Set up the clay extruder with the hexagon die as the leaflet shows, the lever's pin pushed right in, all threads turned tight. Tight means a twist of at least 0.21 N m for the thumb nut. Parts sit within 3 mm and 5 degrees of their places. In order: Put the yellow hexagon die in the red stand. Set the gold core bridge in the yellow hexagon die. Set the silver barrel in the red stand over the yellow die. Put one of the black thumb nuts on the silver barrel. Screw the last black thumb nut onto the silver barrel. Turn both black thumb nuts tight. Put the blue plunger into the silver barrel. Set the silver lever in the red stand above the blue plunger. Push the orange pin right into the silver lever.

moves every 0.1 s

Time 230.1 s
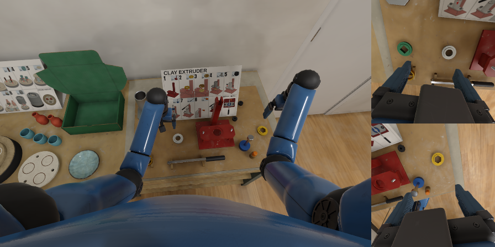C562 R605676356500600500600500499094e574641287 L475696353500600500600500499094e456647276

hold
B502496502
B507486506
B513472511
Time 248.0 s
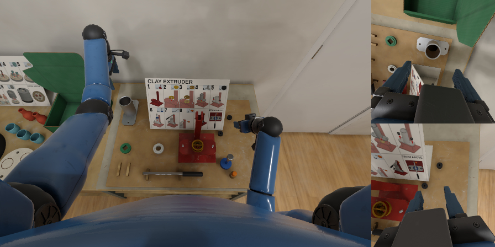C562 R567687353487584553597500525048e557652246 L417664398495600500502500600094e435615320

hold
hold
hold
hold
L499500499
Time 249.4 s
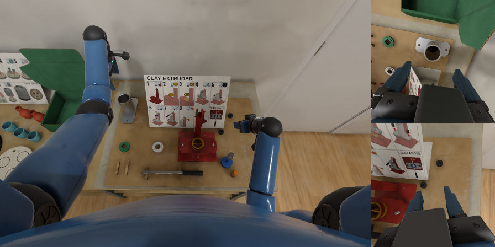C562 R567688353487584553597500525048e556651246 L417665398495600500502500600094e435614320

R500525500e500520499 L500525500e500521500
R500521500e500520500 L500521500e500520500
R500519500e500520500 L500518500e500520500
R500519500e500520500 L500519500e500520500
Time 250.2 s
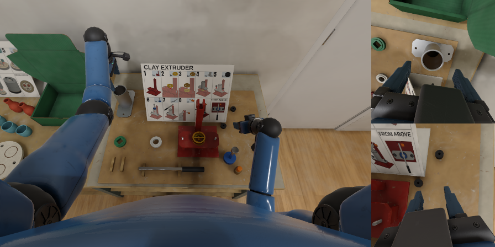C562 R567689353487584553597500525048e556651246 L417666398495600500502500600094e435614320

R500519499e500520500 L500519500e500520500
R500519499e500520500 L500519499e500520500
R500519500e500520500 L500519499e500520500
R500518500e500520501 L500518500e500520500
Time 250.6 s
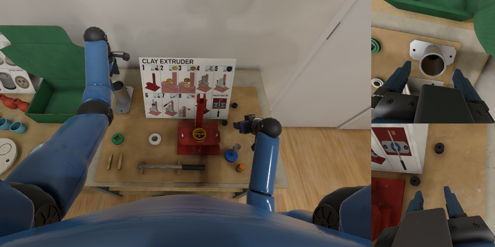C562 R567688353487584553597500525048e556651246 L417666398495600500502500600094e435614320

R500513500e500520501 L500513500e500519501
R500506500e500513501 L500506500e500512501
hold
hold
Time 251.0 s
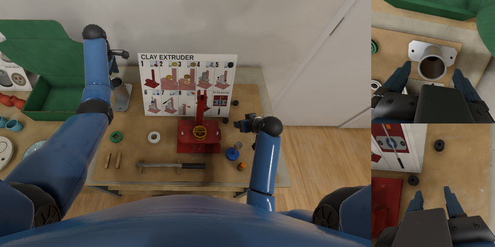C562 R567686353487584553597500525048e556652246 L417664398494600500502500600094e435615320

hold
hold
L500502500
L501510500
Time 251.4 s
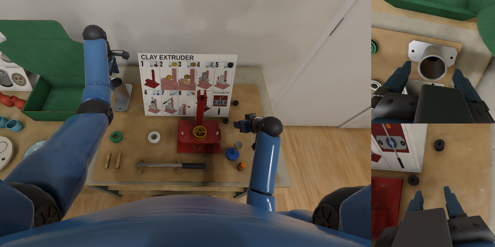C562 R567687353487584553597500525048e556652246 L417664398494600500502500600094e435615320

L502518500
L502522500
L501522500
L500519499
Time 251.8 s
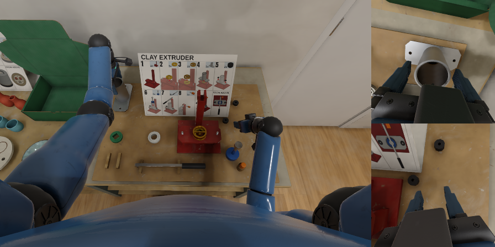C562 R567687353487584553597500525048e556652246 L418674398495600500502500600094e435616319

L500514499
L500511500
L500509500500500500460
L500505500500500500460
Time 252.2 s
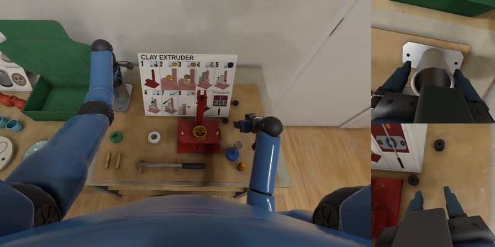C562 R567687353487584553597500525048e556652246 L418679398495600500502500600094e435616319

L500502500500500500460
hold
hold
hold
hold
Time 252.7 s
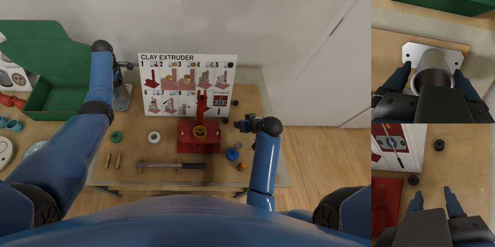C562 R567687353487584553597500525048e556652246 L418679398495600500502500600087e435616319

hold
L500500500500500500460
L500500500500500500490
L500500500500500500490
L500500500500500500490
hold
R500499500 L500498500
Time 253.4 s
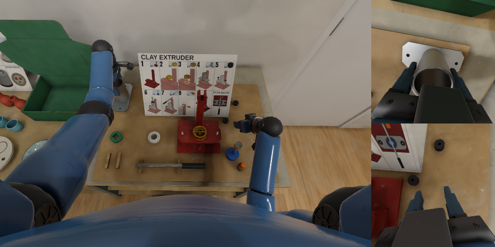C562 R567687353487584553597500525048e556652246 L418679398494600500502500600071e435615320

R500494500e500493500 L500494500e500493500
R500486500e500485500 L500486500e499485500
R500480499e500480500 L500477500e499479501
R500476498e500479500 L500470499e500479500
